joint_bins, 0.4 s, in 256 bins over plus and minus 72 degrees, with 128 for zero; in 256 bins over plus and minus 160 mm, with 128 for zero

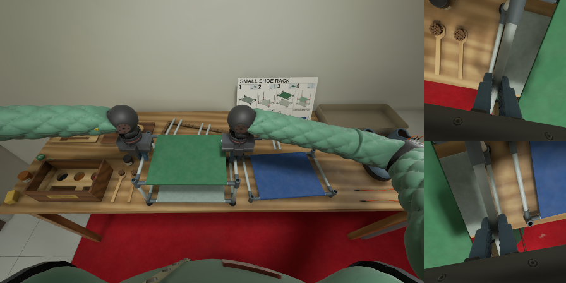R joints 55 42 -74 129 64 -99 82, 537 -88 967, 0 1 -100, 0 -100 -1, 11. L joints 84 64 -107 132 -108 75 -110, 539 272 966, 1 -1 -100, -1 -100 1, 11. Torso joints 803. Base. Head 0 50. Camera 134 1 1560, 63 0 -77, 0 -100 0

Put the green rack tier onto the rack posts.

128 128 129 129 129 128 128 77 129 128 129 129 128 129 129 64 128 128 128 128 128 128
